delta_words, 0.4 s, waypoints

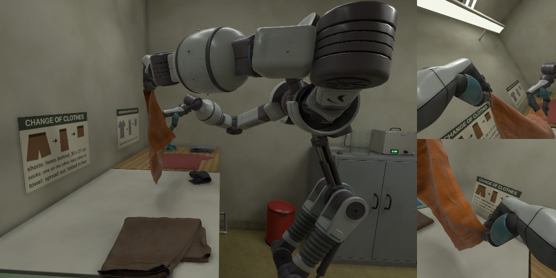R -221 171 1187, -17 91 -39, -91 -30 -30, 0, tips 21 46 153, 30 63 155, 6 63 154. L -225 -56 899, -39 56 73, 33 82 -46, 0, tips 23 -47 154, 31 -65 156, 9 -58 153. Base. Camera 1291, 0 16 99, 100 -2 0

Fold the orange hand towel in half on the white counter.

R right 7 up 21 away 21 tipaway 6 cw 9 tipleft 9t505537483i498474487m501490495 L right 4 down 27 near 13 ccw 12 tipright 1t503462483i497528487m498509495 B500500500
